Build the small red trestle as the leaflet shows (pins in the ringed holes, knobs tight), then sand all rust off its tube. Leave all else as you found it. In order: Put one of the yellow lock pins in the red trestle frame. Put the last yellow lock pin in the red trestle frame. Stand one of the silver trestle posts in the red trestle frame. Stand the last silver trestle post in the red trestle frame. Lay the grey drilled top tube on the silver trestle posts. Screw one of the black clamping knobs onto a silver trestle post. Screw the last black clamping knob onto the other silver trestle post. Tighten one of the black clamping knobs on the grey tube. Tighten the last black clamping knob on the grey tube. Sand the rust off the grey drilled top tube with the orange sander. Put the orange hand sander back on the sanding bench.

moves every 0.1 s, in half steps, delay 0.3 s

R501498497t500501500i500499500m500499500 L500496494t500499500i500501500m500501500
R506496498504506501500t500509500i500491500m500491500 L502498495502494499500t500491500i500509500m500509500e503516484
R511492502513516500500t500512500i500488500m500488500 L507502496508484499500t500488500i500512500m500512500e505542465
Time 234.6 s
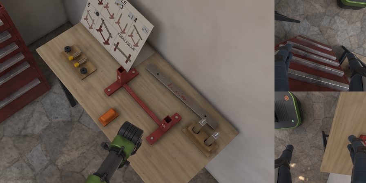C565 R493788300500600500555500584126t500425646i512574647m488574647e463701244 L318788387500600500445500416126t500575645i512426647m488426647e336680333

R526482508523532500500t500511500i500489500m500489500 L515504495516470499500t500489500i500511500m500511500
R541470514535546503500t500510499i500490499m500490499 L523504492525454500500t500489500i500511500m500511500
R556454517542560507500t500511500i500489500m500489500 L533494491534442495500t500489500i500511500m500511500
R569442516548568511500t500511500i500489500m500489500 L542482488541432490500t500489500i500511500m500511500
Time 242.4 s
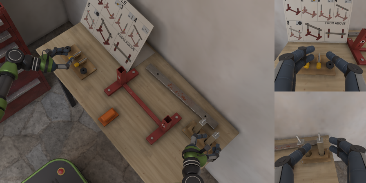C565 R581765316567547557565500424041t500470646i512529647m488529647e472737245 L429781421568541561565507424027t500523645i512479646m488479646e368743316

R497556499e503558501 L498556501e501558502
R497550499e501558502 L498552501e500558500
R497540499e501556502 L499540498e499556498
R498524501e503540501 L499526498e499540498
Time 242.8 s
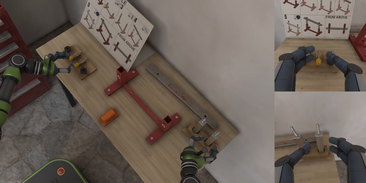C565 R581774316567547557565500424041t500470646i512529647m488529647e472745245 L429790421568541561564507424027t500523645i512479646m488479646e368752316

hold
hold
hold
L497500499
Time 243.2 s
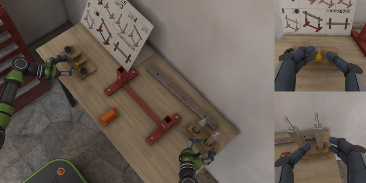C565 R581780316567547557565500424041t500470646i512529647m488529647e472753245 L429796421568541561565507424027t500523645i512479646m488479646e368759316

R499500498
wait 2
L499510503
L500524506
L506542513500498500500
L512554517
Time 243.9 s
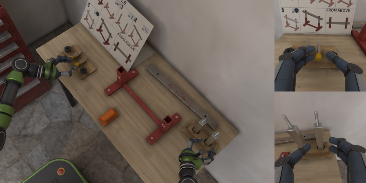C565 R581780316567547557565500424041t500470646i512529647m488529647e472753245 L429797421568541561564507424027t500523645i512479646m488479646e368759316

L515556518
L514550516
L510534511
hold
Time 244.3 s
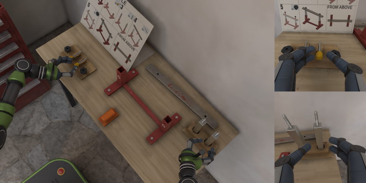C565 R581780316567547557565500424041t500470646i512529647m488529647e472753245 L430803423567541562565507424027t500523645i512479646m488479646e369759319

hold
L500502500
hold
hold
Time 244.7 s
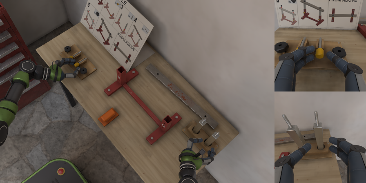C565 R581780316567547557565500424041t500470646i512529647m488529647e472753245 L432808425567541562565507424027t500523645i512479646m488479646e369759322

Lt500499500i500501500m500501500
Lt500495500i500504500m500504500
hold
L499498498t500495500i500504500m500504500
Lt500495500i500505500m500505500
Lt500495500
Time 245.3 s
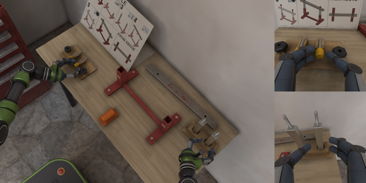C565 R581780316567547557565500424041t500470646i512529647m488529647e472753245 L432809425567541562565507424022t500520645i512481646m488481646e369759322

Lt500495500i500505500m500505500
Lt500499500i500501500m500501500
Lt500493497i500506498m500506498
Lt500486493i500510495m500511495
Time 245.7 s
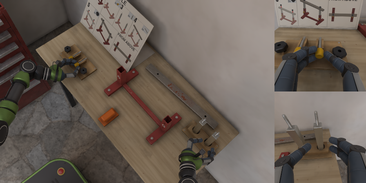C565 R581780316567547557565500424041t500470646i512529647m488529647e472753245 L432808425567541562565507424014t500515646i512485647m488485647e369759322

Lt500483491i500513494m500513494
L497484499t500485493
L499466498i500514495m500513495
L513444483
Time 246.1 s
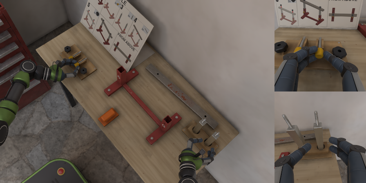C565 R581780316567547557565500424041t500470646i512529647m488529647e472753245 L432808425567541562565507424010t500513645i512486646m488486646e369759322

L532432459503500501500
L559440431508500504500
L578460408513500506500
L590478393515500507500
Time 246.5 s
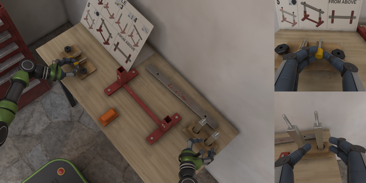C565 R581780316567547557565500424041t500470646i512529647m488529647e472753245 L433803424567541562565507425009t500513644i512486646m488486646e369759319

L596490386515500507500
L598494384517500507500
L598496384517502507500
L598498384518502509500
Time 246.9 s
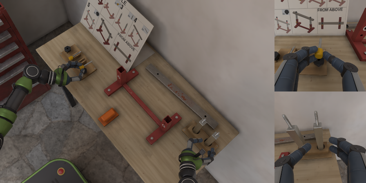C565 R581780316567547557565500424041t500470646i512529647m488529647e472753245 L445797411565540564565514425009t500513644i512486646m488486646e364758308

L598498384516502509500
L598498384516502509500
L598498384516502509500
L599496383518502509500
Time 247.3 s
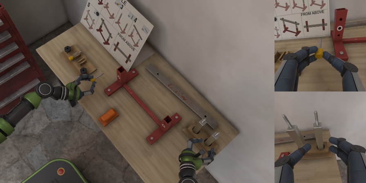C565 R581781316567547557565500424041t500470646i512529647m488529647e472753245 L460797393563537568564524427009t500513644i512486646m488486646e355757306

L599496383517502507500
L601494383517502507500
L601494381517500507500
R497498499 L601494381515500507500
